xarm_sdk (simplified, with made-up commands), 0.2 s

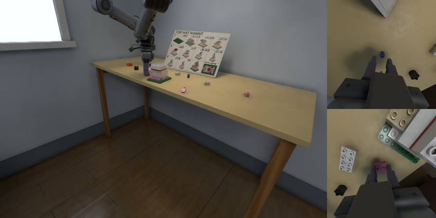R 189 79 765, -1 0 -100, -61 -79 1, 30. L 387 258 788, 0 1 -100, -86 -50 0, 30. Base. Camera -490 -669 1026, 67 58 -46, 67 -74 5
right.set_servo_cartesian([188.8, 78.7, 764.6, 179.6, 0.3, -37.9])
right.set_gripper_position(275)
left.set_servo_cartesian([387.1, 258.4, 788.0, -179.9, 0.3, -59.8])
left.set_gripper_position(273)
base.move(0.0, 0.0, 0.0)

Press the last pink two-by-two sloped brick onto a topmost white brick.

right.set_servo_cartesian([189.0, 77.3, 791.5, 179.6, 0.3, -36.9])
right.set_gripper_position(3)
left.set_servo_cartesian([387.1, 258.2, 788.0, -180.0, 0.3, -59.8])
base.move(0.1, -0.1, 0.0)
